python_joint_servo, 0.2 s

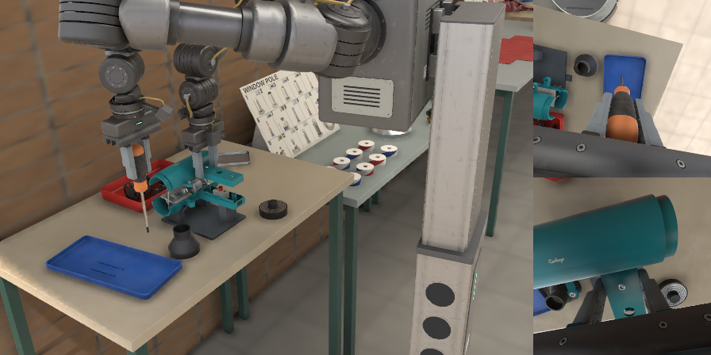R joints 84 -6 -110 74 -70 0 2, 500 24 136, 0 0 -100, -19 -98 0, 43. L joints 109 45 -119 115 -70 7 148, 470 320 273, -1 -1 -100, 19 98 -1, 29. Torso joints 885. Base. Camera -276 1201 791, 41 -80 -44, -90 -44 -4
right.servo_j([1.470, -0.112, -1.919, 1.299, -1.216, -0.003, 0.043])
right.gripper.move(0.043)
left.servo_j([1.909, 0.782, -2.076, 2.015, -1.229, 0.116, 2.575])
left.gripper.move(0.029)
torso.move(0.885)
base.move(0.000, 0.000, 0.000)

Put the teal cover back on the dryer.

right.servo_j([1.443, -0.102, -1.928, 1.286, -1.184, -0.020, 0.022])
right.gripper.move(0.033)
left.servo_j([1.909, 0.781, -2.075, 2.016, -1.229, 0.116, 2.575])
left.gripper.move(0.000)
